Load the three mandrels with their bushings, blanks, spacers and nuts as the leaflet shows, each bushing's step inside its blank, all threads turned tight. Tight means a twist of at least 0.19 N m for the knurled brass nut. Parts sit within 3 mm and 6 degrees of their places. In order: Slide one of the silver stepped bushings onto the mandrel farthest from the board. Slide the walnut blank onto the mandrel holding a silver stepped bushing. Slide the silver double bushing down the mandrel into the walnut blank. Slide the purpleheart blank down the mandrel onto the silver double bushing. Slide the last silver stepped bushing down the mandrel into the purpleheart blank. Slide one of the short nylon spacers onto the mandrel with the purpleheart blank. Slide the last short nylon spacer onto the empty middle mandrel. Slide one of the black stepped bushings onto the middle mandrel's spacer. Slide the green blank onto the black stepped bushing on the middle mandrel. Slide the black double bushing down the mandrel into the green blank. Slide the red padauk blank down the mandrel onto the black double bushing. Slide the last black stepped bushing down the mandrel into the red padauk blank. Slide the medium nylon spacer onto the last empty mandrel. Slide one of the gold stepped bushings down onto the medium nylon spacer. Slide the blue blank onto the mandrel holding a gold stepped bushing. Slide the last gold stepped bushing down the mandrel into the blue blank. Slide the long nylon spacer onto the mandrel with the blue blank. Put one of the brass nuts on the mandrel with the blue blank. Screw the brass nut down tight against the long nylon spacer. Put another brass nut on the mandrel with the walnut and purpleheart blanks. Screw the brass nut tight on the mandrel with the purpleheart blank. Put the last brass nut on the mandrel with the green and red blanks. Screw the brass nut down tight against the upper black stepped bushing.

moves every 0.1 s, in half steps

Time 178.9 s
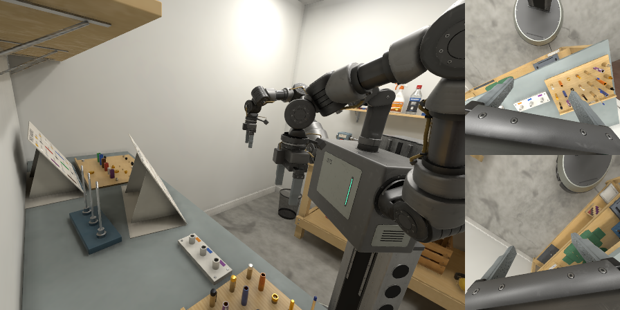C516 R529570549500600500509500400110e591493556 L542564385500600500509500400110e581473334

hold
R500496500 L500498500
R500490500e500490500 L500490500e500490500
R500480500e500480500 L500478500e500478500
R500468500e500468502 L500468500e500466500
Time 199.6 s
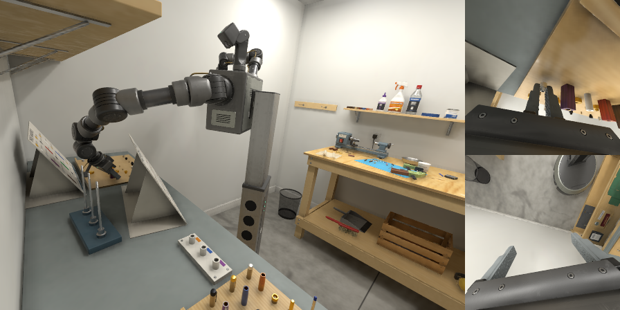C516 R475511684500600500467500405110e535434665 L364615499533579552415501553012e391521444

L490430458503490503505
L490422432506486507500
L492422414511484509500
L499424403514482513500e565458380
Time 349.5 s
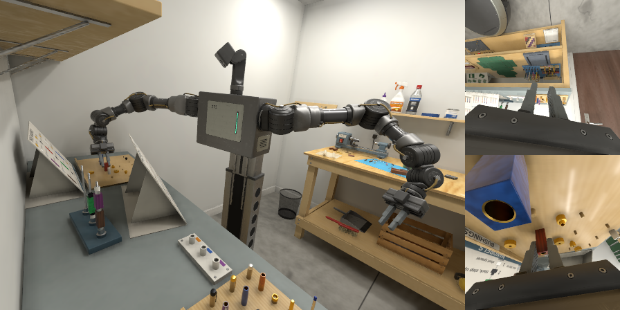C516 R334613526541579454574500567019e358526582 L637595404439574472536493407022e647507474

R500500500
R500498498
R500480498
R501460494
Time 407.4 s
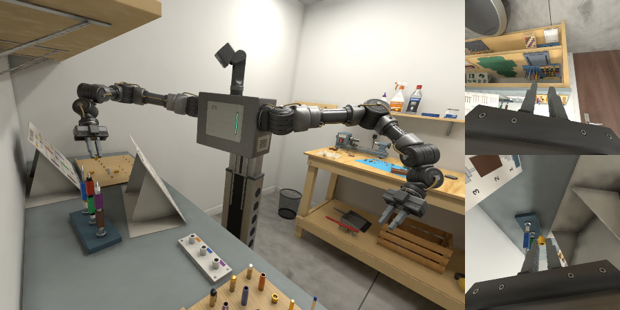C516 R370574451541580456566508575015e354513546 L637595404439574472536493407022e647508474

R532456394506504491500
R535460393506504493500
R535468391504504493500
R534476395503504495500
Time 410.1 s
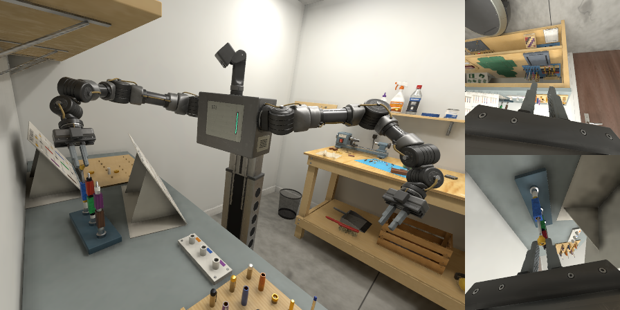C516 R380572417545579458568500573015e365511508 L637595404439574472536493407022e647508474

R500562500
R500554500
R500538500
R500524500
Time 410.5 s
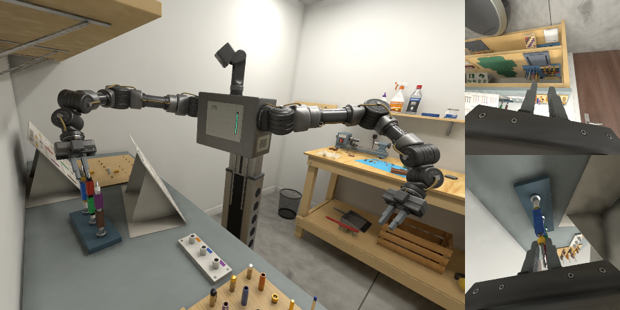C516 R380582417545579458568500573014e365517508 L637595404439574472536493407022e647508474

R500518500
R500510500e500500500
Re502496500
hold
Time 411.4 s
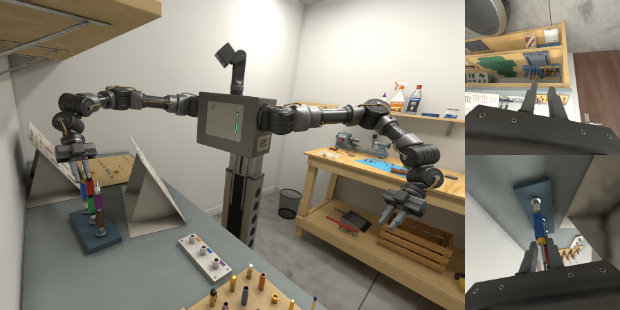C516 R380585417545579458568500573025e365518508 L637595404439574472536493407022e647507474

hold
R492498506
R480496518
R468496532
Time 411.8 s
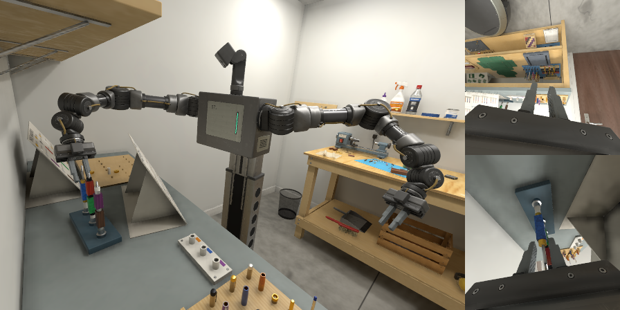C516 R377584419545579458568500573024e364518509 L637595404439574472536493407022e647507474

R461498545500502498500
R460504561500506500503
R461512581500510500500
R463520598502512500500
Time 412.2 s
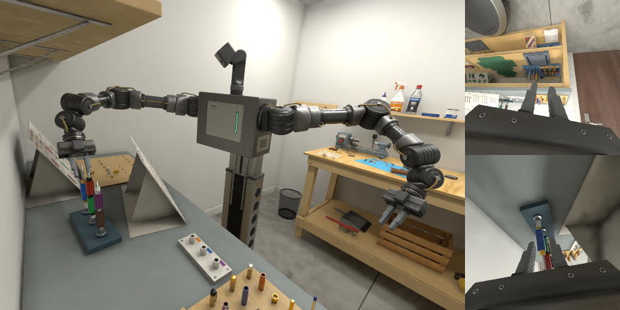C516 R370586432543579456572500570027e359519520 L637595404439574472535493407022e647507474

R463524609502512500500e470512612
R465526607500514500500e478512616
R467528607500516500500e481514619
R467528607500518500500
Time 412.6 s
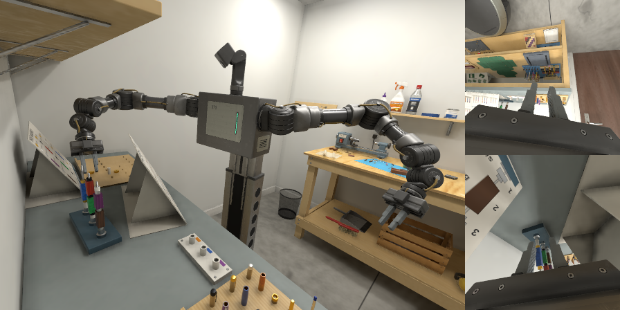C516 R363591453538579452578500562027e354522543 L637595404439574472536493407022e647508474

R465528609502520500500
R465528607502522500500
R465528607500526500500
R465528607498526500500
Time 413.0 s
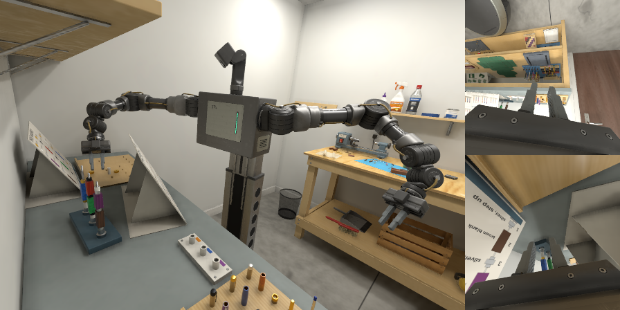C516 R357596471530580448586500551027e354525566 L637595404439574472536493407022e647507474

R465528609498528500500
R465528607500528500500
R465528607500528498500
R465528607500524498500
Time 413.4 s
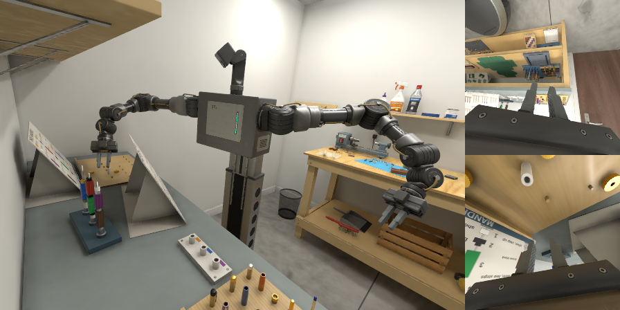C516 R349602495519579442595500531027e360527588 L637595404439574472536493407022e647507474

R468528606498522498500
R472526596498516500500
R478522579500512500500
R484514552
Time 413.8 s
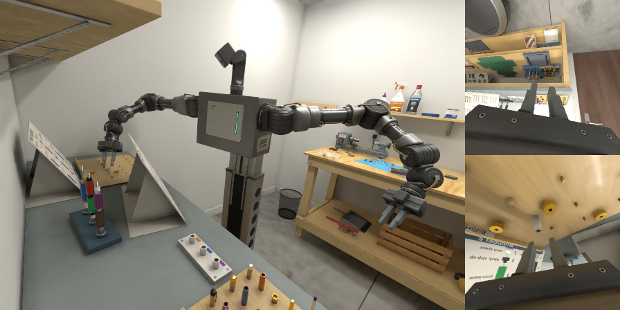C516 R344606513513579440598500521027e367526602 L637595404439574471536493407022e647507474

R492510527
R496504507500500500500
hold
hold
hold
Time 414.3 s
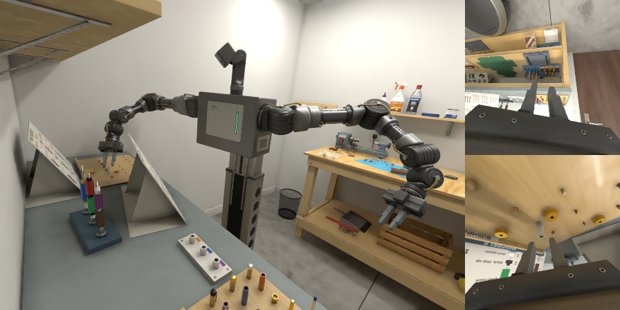C516 R344607515513579440598500521027e368526603 L637595404439574472536493407022e647507474

R500520500
R500540500
R500546502
R500534500
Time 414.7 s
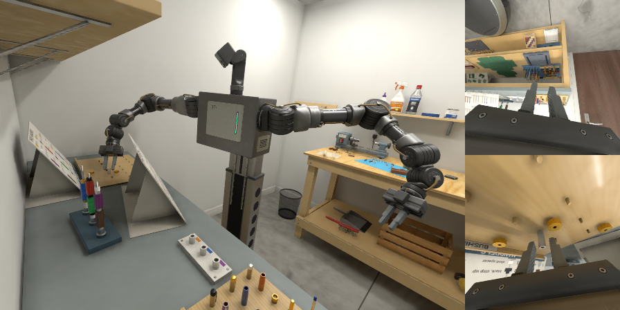C516 R344613515513579440598500521027e367527602 L637595404439574472536493407022e647507474

R500518502
hold
hold
R500500500500500500481
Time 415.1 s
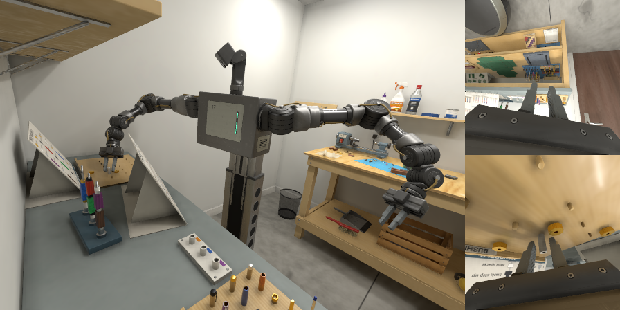C516 R344615515513579440598500521027e367527601 L637595404439574472536493407022e647507474

hold
hold
hold
R502498500
R502482498
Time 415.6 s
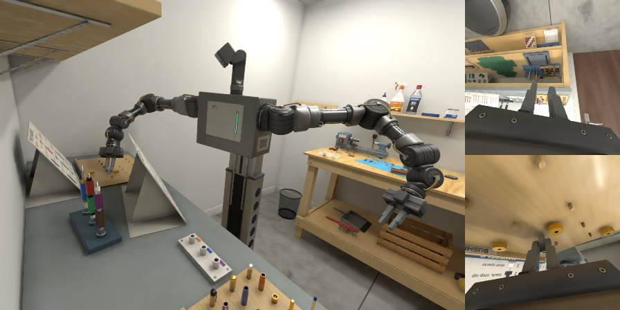C516 R344615515513579440598500521012e367527601 L637595404439574472536493407022e647507474

R504462493
R511448470
R522444441500498500500
R532444415500496500500
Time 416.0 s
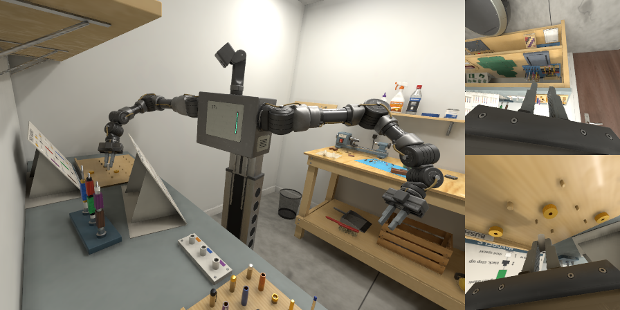C516 R346607510513579440598500521012e367526601 L637595404439574471536493407022e647507474

R535442399498494502500
R536442395498492502500e467494439
R536442395498492500500e465490428
R536442395498492500500e466482423
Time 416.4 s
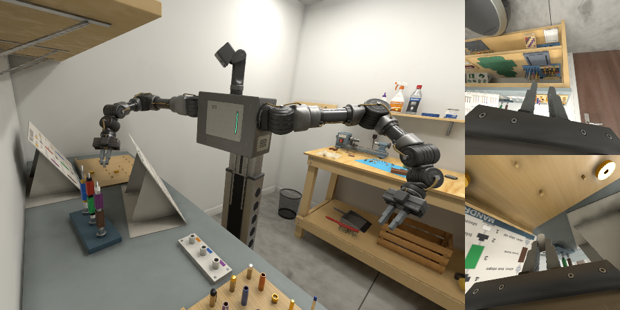C516 R353596490516578440597501526012e361525589 L637595404439574472536493407022e647507474

R538442394498492502500e470484417
R538442396
R538442396500496500500
R536444393
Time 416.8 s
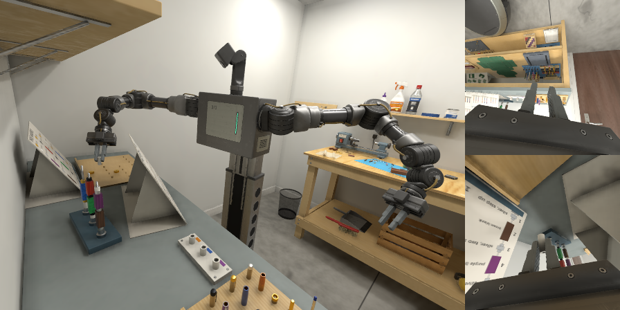C516 R360584470518578440596501530012e356522573 L637595404439574472536493407022e647508474

R536444393
R536446393
R536446393
R539450392502502500500e506464384
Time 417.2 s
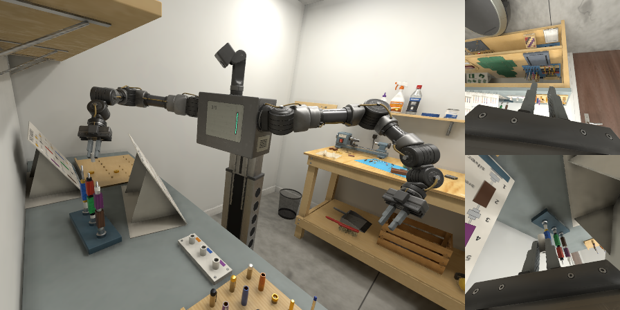C516 R367574449518578440595501530012e354517552 L637595404439574472536493407022e647508474

R539454392e511464388
R539460390502502500500e520464384
R541468392
R535480408
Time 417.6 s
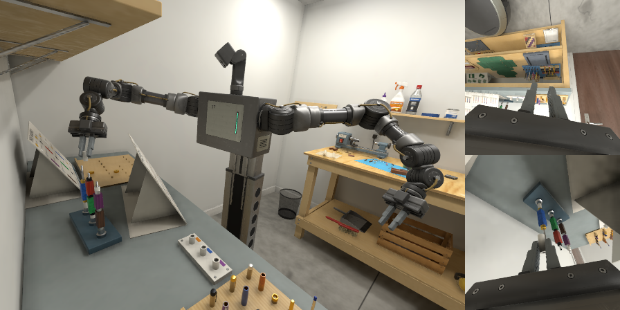C516 R375566427518579441596500529012e357511530 L637595404439574472536493407022e647508474

R529492429
R516498458
R508500483
R500500498
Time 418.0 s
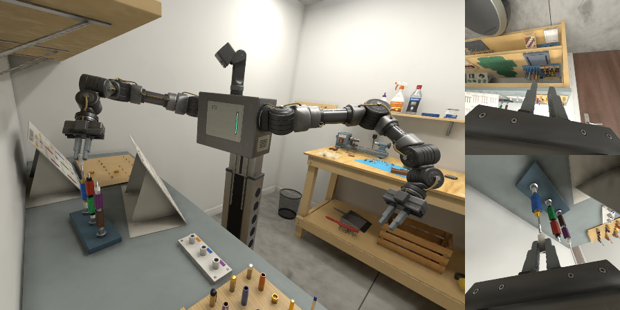C516 R379565417517579441596501529012e360510520 L637595404439574472536493407022e647507474

R500500500500500498500
R500500500
hold
hold
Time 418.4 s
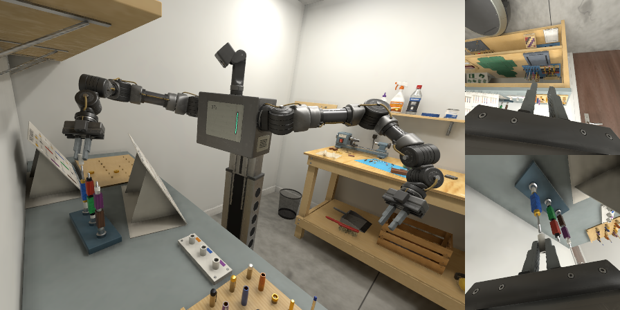C516 R379565417518579441596500529012e360510519 L637595404439574472536493407022e647508474

R500502502
R500506502
R498510502
R498512500
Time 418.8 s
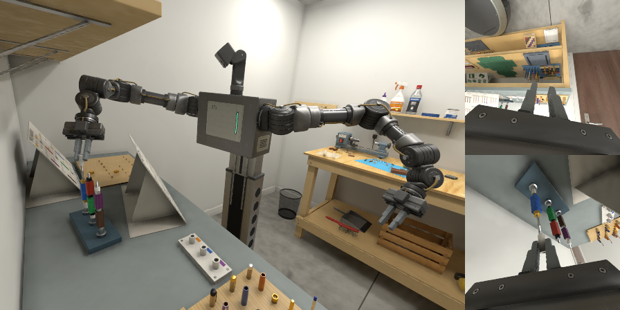C516 R379566417518579441596500529012e360511520 L637595404439574472536493407022e647508474

R500512500
R500512500
R500514500
hold
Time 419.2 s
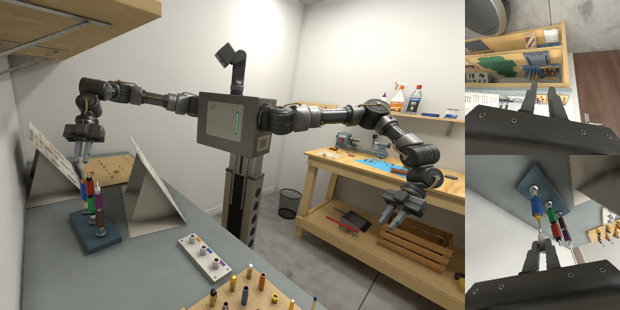C516 R379568418518579441596500529012e360512520 L637595404439574472536493407022e647508474

hold
hold
hold
hold
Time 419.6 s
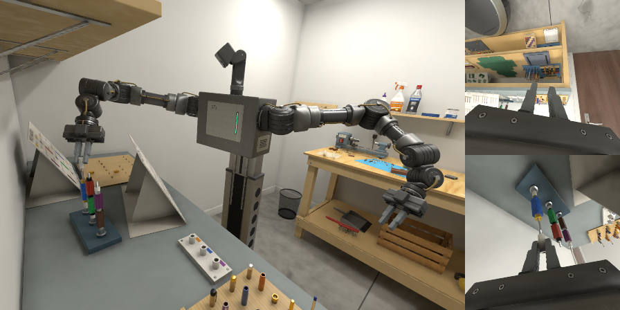C516 R379568418518579441596500529012e360512520 L637595404439574472535493407022e647508474

R500526498
R500552498
R500562498
R500552498
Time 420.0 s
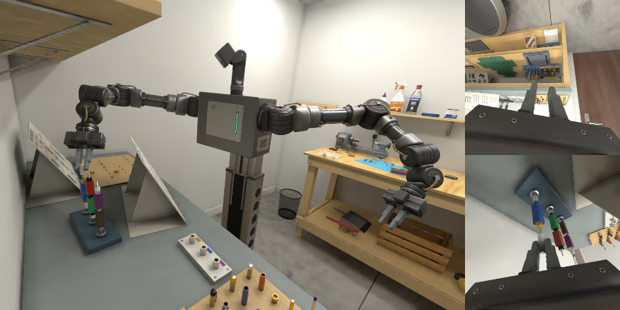C516 R379576418518579441596500529012e360517519 L637595404439574472535493407022e647508474

R502532498
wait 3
R500500498500500500500
hold
hold
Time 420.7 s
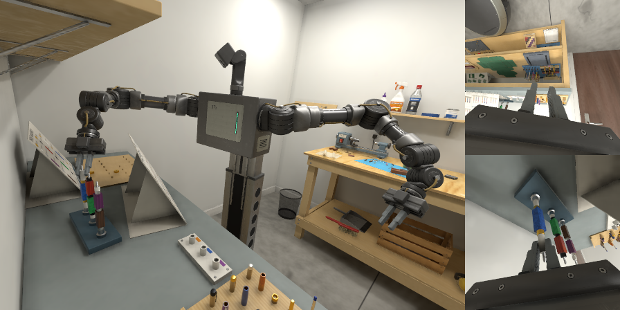C516 R379579418518579441596500529012e359519520 L637595404439574472536493407022e647508474

hold
R500500500
hold
hold
hold
R500500498500500500510
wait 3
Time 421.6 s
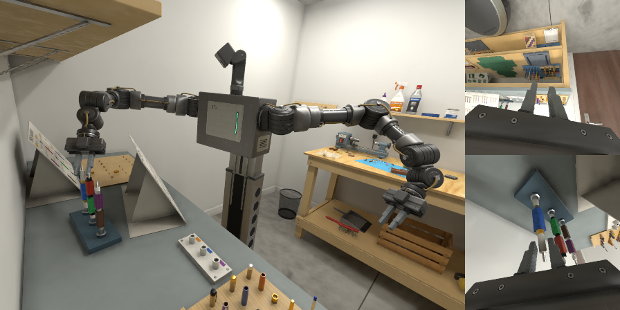C516 R379579417518579441596500529022e359519520 L637595404439574472536493407022e647508474

R500500502
R497496512
R492490527
R482484543502496502500
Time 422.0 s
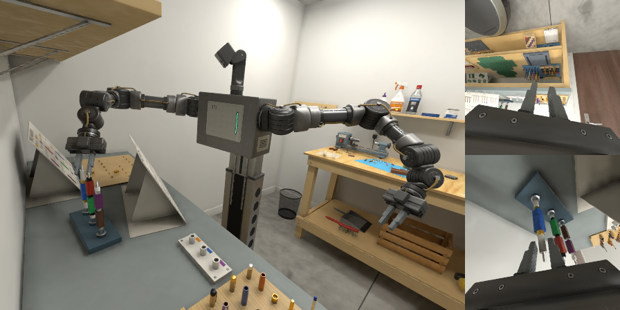C516 R378579419518579441596500529022e359519522 L637595404439574472536493407022e647508474

R475482556505490505515
R457486570508480508500
R438496582511470513500
R424508591515464514500
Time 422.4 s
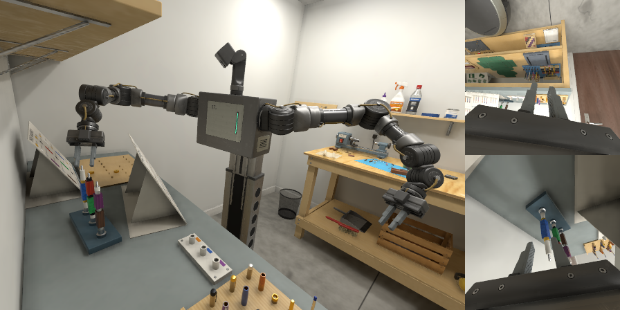C516 R370576432520582447591504540037e356515531 L637595404439574472536493407022e647508474

R421518595515462514500e496470536
R426522598515462514500e496474534
R432526601515462516500e497482532
R442530602515464516500e497486530
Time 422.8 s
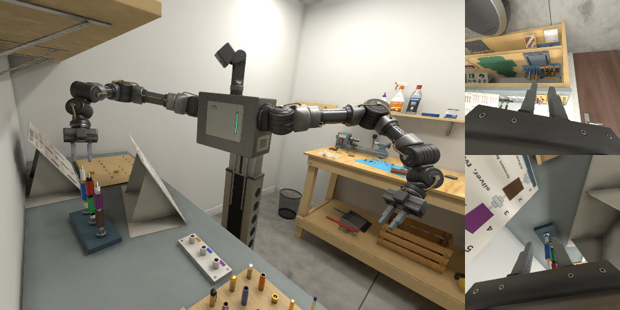C516 R356580451523589461578507563037e355511538 L637595404439574472536493407022e647507474

R448534603515464516500
R454534602514464518500
R462536602514462518500
R471538602514462518500
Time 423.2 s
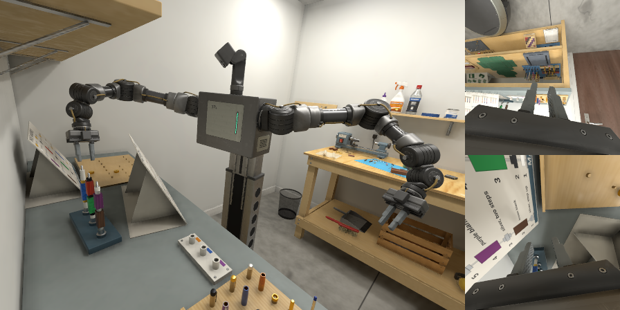C516 R347587471521594475559508581037e355509545 L637595404439574472536493407022e647507474

R477540603514462518500
R482542605513462517500
R486544606512462519500
R494550607512464519500
